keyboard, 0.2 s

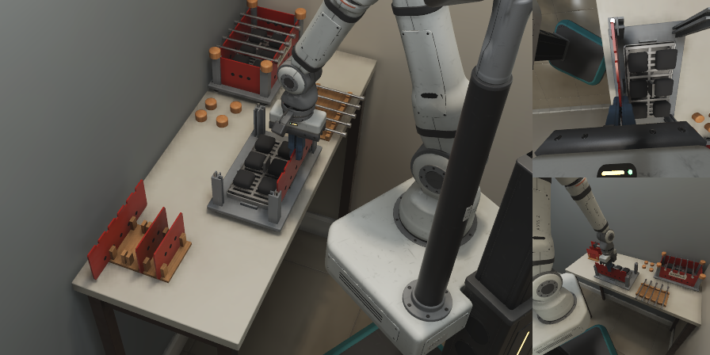R 68 1147 1134, 0 100 0, -93 0 38, 3. Base. Camera 1271, 0 73 68, 100 0 0

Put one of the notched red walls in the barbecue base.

> f21 x3
